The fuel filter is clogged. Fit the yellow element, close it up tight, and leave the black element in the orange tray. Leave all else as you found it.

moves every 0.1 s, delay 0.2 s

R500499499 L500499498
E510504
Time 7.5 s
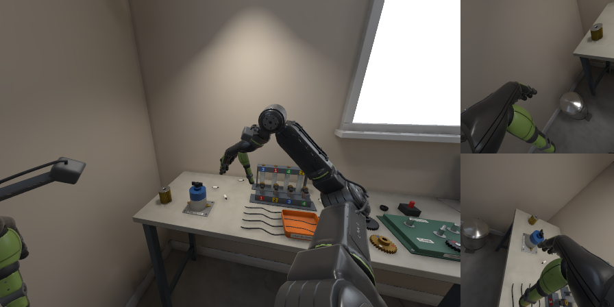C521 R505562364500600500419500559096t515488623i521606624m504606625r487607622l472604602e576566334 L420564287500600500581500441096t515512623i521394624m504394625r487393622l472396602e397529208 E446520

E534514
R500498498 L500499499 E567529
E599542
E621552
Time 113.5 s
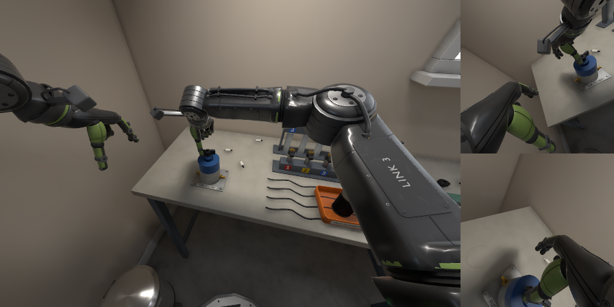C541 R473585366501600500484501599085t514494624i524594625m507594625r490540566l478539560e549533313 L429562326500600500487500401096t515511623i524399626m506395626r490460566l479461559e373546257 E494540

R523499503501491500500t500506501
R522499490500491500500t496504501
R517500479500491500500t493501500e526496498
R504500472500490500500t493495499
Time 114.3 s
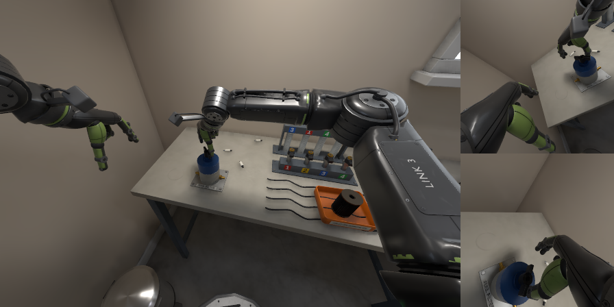C541 R477585358500600500458500591078t510501624i524594625m507594625r490540566l478539560e560534313 L428562325499600500487500401096t515511623i524399626m506395626r490460566l479461559e372546256 E494540

R479499514500491500500t505499500
R492499521500491501500t505501501
R504499522500491501500t504503501
R516499515501492500500e510505501
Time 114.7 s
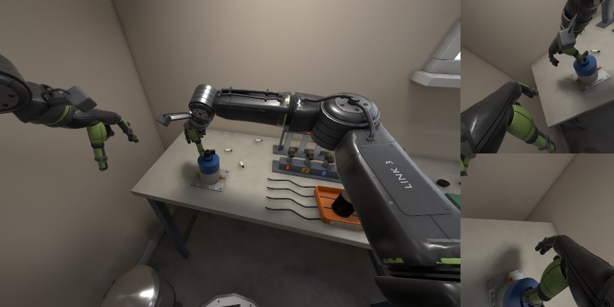C541 R468586363500600499446501584085t515494623i524594625m507594625r490540566l478539560e553538314 L428562326500600500487500401096t515511623i524399626m506395626r490460566l479461559e373546256 E494540

R523499505501491500500t499506501e520502500
R524499492500491500500t495504500
R521500481500491500500t492499500
R510500472500490500500t493492499
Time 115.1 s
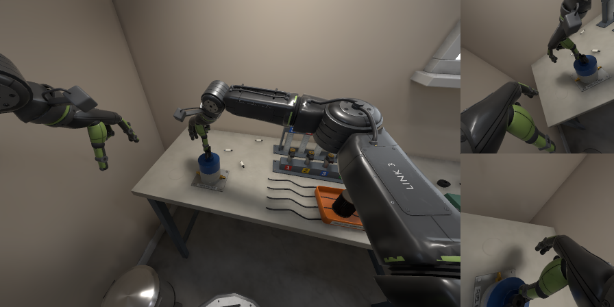C541 R475585366500600500436500576072t520507625i524594625m507594625r490540566l478539560e560539314 L429562325500600500487500401096t515511623i524399626m506395626r490460566l479461559e373546256 E494540

R497500469500490500500t497490499
R483499474500491500500t500491499
R474499484500491500500t503493499
R473499498499491500500t505497500
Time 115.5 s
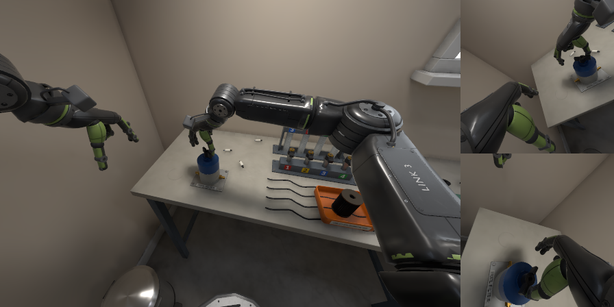C541 R473585356500600501425500567081t510499624i524594625m507594625r490540566l478539560e564540313 L428562325499600500487500401096t515511623i524399626m506395626r490460566l479461559e372546256 E494540

R477499510499491500500t506500500e474505502
R489500519500491501500t505503501
R501499522501491501500t503505501
R514499517501492500500t500506501
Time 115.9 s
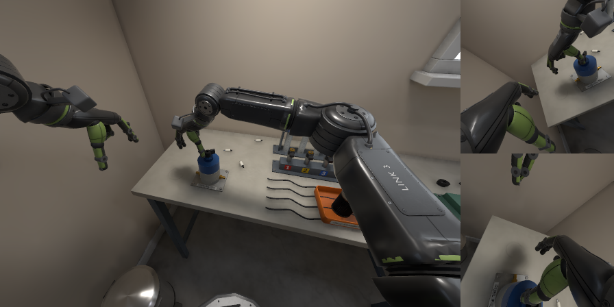C541 R464586359500600499417500555086t517493623i524594625m507594625r490540566l478539560e554542315 L428562326500600500487500401096t515511623i524399626m506395626r490460566l479461559e373546256 E494540

R522499508501491500500t497507501
R526499496500491500500t494504500
R525500484500491500500t492499500
R515500474500490500500t495493499
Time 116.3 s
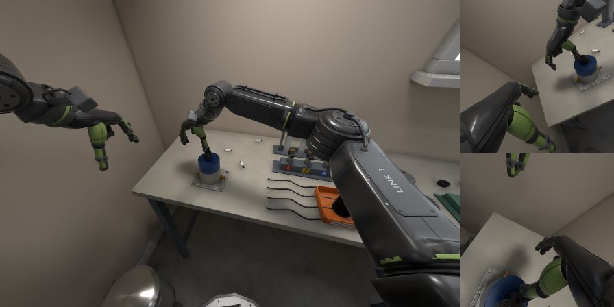C541 R471586362500600500410500544073t518507625i524594625m507594625r490540566l478539560e559546315 L429563325500600500487500401096t515511623i524399626m506395626r490460566l479461559e373546256 E494540

R503500469500490500500t499491499e510498499
R489499471500491500500t502492499e495498501
R478499479500491500500t505494500e483501502
R474499492499491500500t506497500
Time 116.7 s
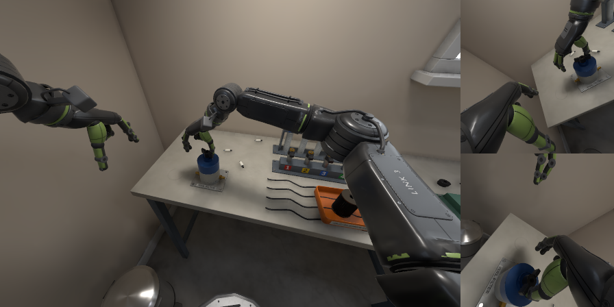C541 R472586352500600501405500531081t509499624i524594625m507594625r490540566l478539560e563546314 L428562325499600500487500401096t515511623i524399626m506395626r490460566l479461559e372546256 E494540

R477499505499492500500t507501501
R485499513500492500500t505505501
R495500516501493500500t502506501
R504500514500494500500t499507501
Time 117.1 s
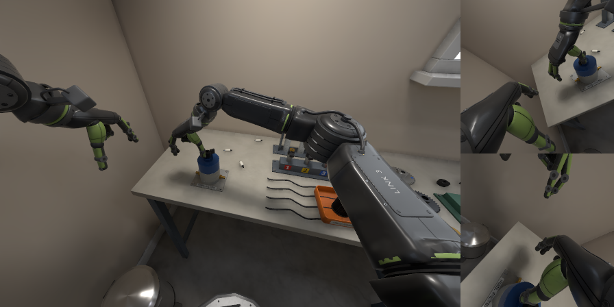C541 R463586353500600500402500518086t518493624i524594625m507594625r490540566l478539560e552548315 L428562325500600500487500401096t515511623i524399626m506395626r490460566l479461559e373546256 E494540

R508499510500495501500t496506501
R510499508501496501500t493505500
R509499506501497500500t490503500
R500500499t488500500
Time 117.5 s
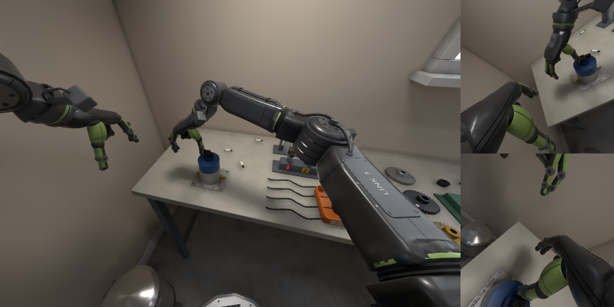C541 R464586357500600500401500511078t525502625i524594625m507594625r490540566l478539560e550549316 L429562326500600500487500401096t515511623i524399626m506395626r490460566l479461559e373546257 E494540

R491500489t486497500
R493500473500499500500t489497499
R504499461t498498499e522495501
R527498467t503498500e541494499
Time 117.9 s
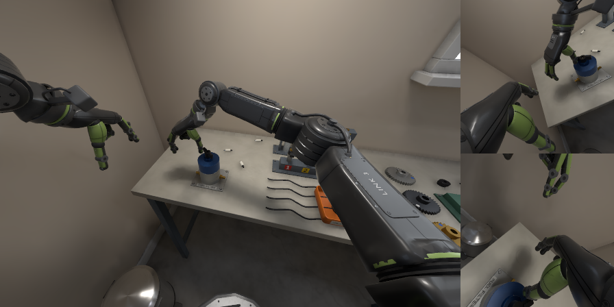C541 R462586352500600500400500509078t511501625i524594625m507594625r490540566l478539560e551549315 L429562325500600500487500401096t515511623i524399626m506395626r490460566l479461559e373546256 E494540

R545498484t505499500
R544499509t503499500
R532500525
R516499520
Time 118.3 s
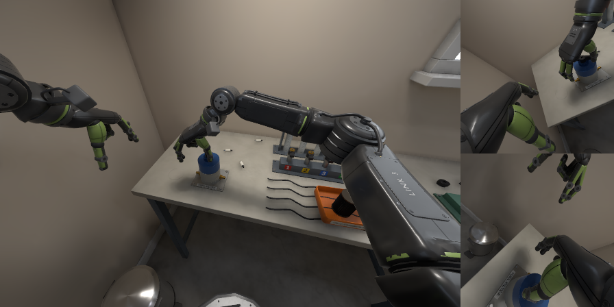C541 R476586346500600501400499509080t515500624i524594625m507594625r490540566l478539560e567549315 L429562325499600500487500401096t515511623i524399626m506395626r490460566l479461559e373546257 E494540

hold
hold
hold
hold
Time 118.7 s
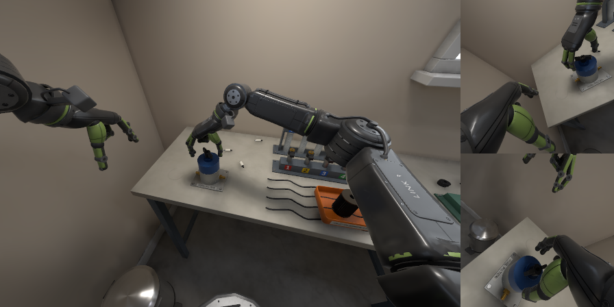C541 R480586351500600500400500509080t515499624i524594625m507594625r490540566l478539560e568550314 L428562325500600500487500401096t515511623i524399626m506395626r490460566l479461559e373546256 E494540

hold
Rt500513500i500488500m500488500
hold
R501499499t500512500i500489500m500488500
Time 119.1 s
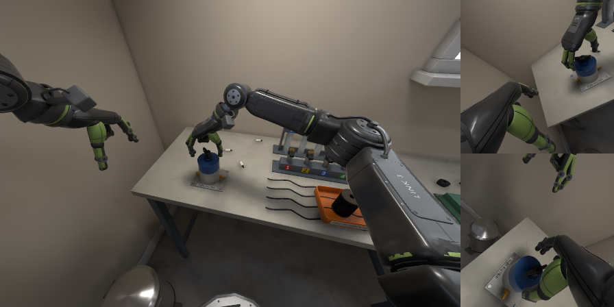C541 R480586351500600500400500509075t515502624i524592626m507591625r490540566l478539560e568550314 L428562325500600500487500401096t515511623i524399626m506395626r490460566l479461559e373546256 E494540

Rt500511500i500488500m500488500
Rt500510500i500488500m500488500
Rt500509500i500489500m500490500
Rt500508500
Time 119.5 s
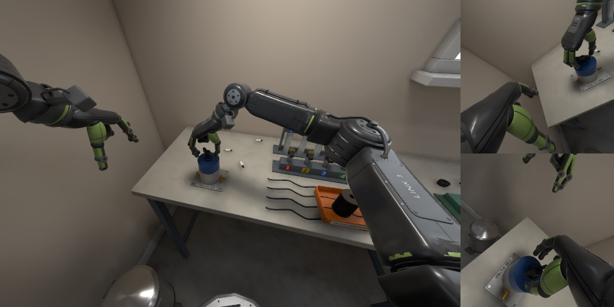C541 R480586351500600500400500509042t515518624i524575626m507574625r490540566l478539560e568550314 L428562325500600500487500401096t515511623i524399626m506395626r490460566l479461559e373546256 E494540

Rt500502500
Rt500503500
Rt501503499i500497499m500497499l500500499
R501499499500504500500t501510498i499494499m499494499r500500497l500500497
R501499500500511500500t500501500i500501500m499500500r500500501l501500500
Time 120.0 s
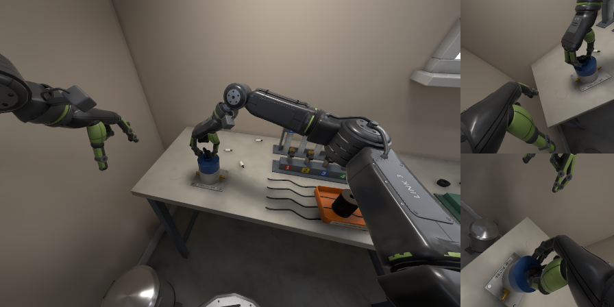C541 R480586351500600500400500509030t515524624i524569626m507569625r490540566l478539560e568550314 L428562325500600500487500401096t515511623i524399626m506395626r490460566l479461559e373546256 E494540

R501499500500522500500i500502501m500502501r500500501
R500499499500533500500t501499501m500503501
R500499499500540499500i500501500m500502500e503475496
R500500500500542500500m500501500
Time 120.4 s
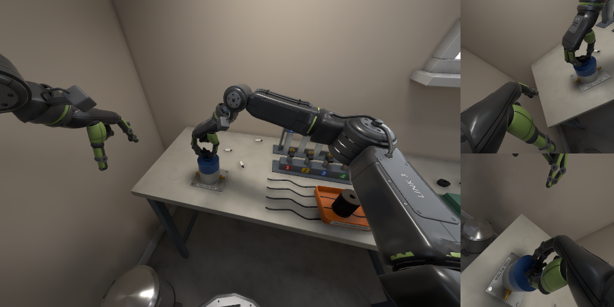C541 R480586352500600500405500533028t513525624i524568626m506568625r490540566l479539559e571546313 L428562325500600500487500401096t515511623i524399626m506395626r490460566l479461559e373546256 E494540

R500500500501541500500t505502500
R500500501500540500500
R501500501500539500500t508502500m499498499e477482499
R501499501500537500500t510503500
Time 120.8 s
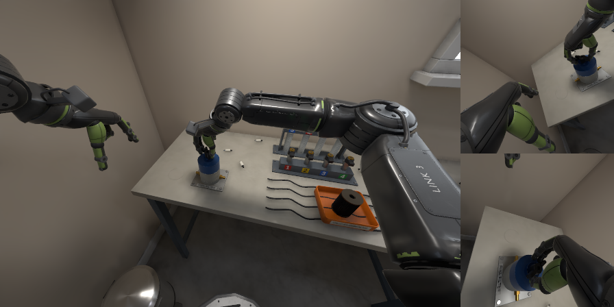C541 R479586352500600500440500580031t509524624i524568625m507571626r490540566l479539560e567537313 L428562325500600500487500401096t515511623i524399626m506395626r490460566l479461559e373546256 E494540

R502499501500536500500t512503500m498497499
R502499501500534500500t514504500m498496499
R503499501500532500500t516504500m497495499
R503499501500530500500t519505500m496494499
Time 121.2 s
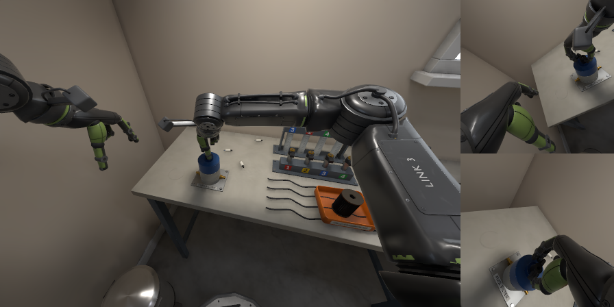C541 R479586352500600500488500599032t507524624i524568625m509572626r490540566l479539560e557532312 L429562326500600500487500401096t515511623i524399626m506395626r490460566l479461559e373546256 E494540

R503499500500525499500t521505500
R503499500500515499500t522506499m495493498
Rt524507499m495492498
Rt526507499m494492498
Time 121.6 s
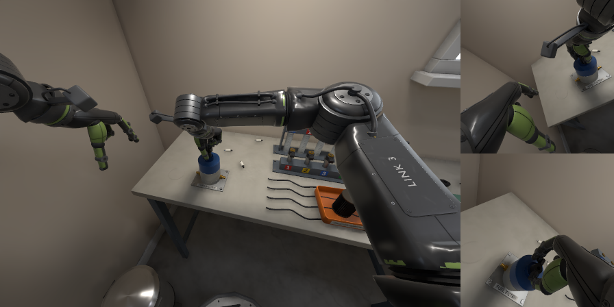C541 R479586353500600500522500597032t506523624i524568625m509572626r490540566l479539560e549532312 L429562325500600500487500401096t515511623i524399626m506395626r490460566l479461559e373546256 E494540

Rt527508499m494491498
R503499498499495500500t529497499i500511500m493503498e503497499
R503500498499477500500t529485499i500521500m492515498
R503494497499471500500t529482498m492519498
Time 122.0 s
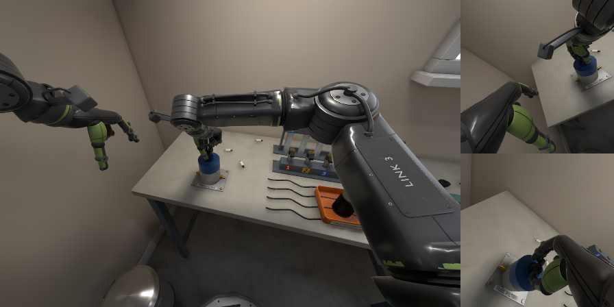C541 R479586353500600500522500598032t507523624i524569625m508571626r490540566l479539560e551531312 L429562325500600500487500401096t515511623i524399626m506395626r490460566l479461559e373546256 E494540

R501482498500483501500t522484498m493518499
R502472496t493492500m502507500
R508466491t487497502m504501501e507481493
R518466485t485501502m505498501
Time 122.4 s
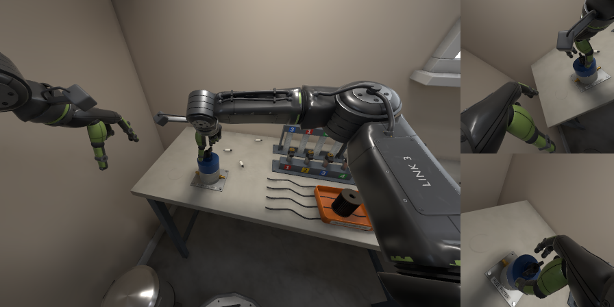C541 R479581353500600500491500600071t536504623i524589625m499591624r490540566l479539560e558529311 L428562325499600500487500401096t515511623i524399626m506395626r490460566l479461559e372546256 E494540

R529471479t488502501m504498501
R535476475 L503498499500500500500
R537479474
R533482475 L501499499
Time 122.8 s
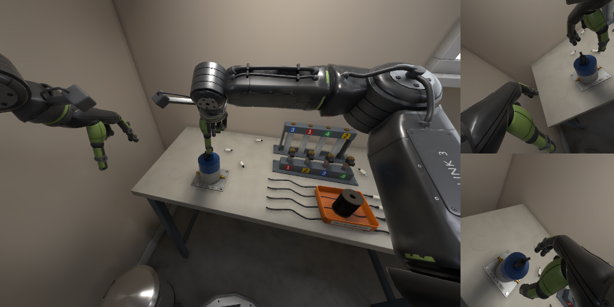C541 R489568346500600500492500600071t518504625i524589625m506590625r490540566l479539560e570522307 L429562325500600500487500401096t515511623i524399626m506395626r490460566l479461559e373546257 E494540

R526485479
R517490487
R508495494
hold
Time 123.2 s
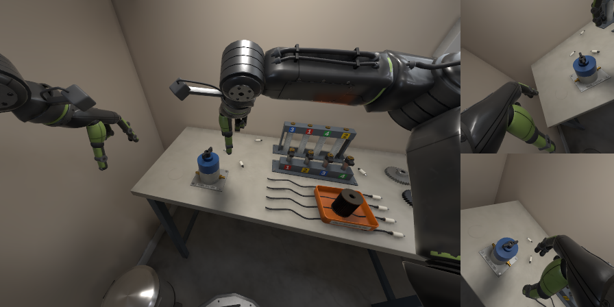C541 R501561336499600501492499600070t515504625i524589625m506589625r490540566l479539560e580520303 L428562325500600500487500401096t515511623i524399626m506395626r490460566l479461559e372546256 E494540

hold
hold
hold
hold
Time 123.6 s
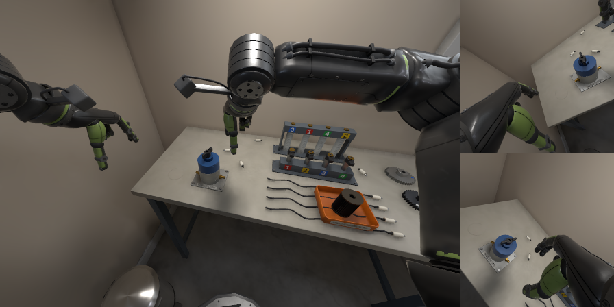C541 R502561336500600500491500600070t515504625i524589625m506589625r490540566l479539560e581520302 L428562326500600500487500401096t515511623i524399626m506395626r490460566l479461559e373546256 E494540

hold
hold
hold
hold
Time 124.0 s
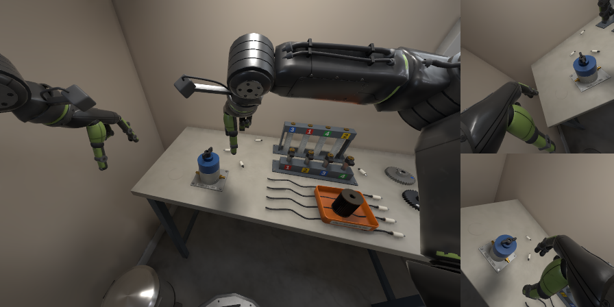C541 R502561336500600500491500600070t515504625i524589625m506589625r490540566l479539560e580520302 L428562325500600500487500401096t515511623i524399626m506395626r490460566l479461559e373546256 E494540

hold
hold
hold
hold
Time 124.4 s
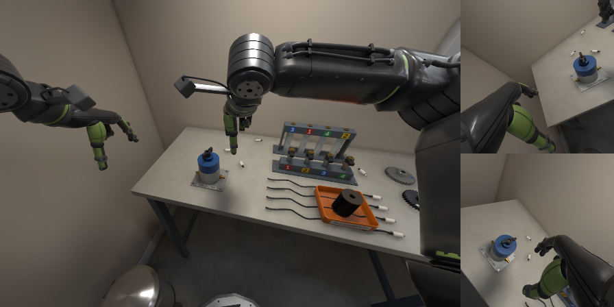C541 R501561336500600500491500600070t515504625i524589625m506589625r490540566l479539560e581520302 L428562325500600500487500401096t515511623i524399626m506395626r490460566l479461559e373546256 E494540

done
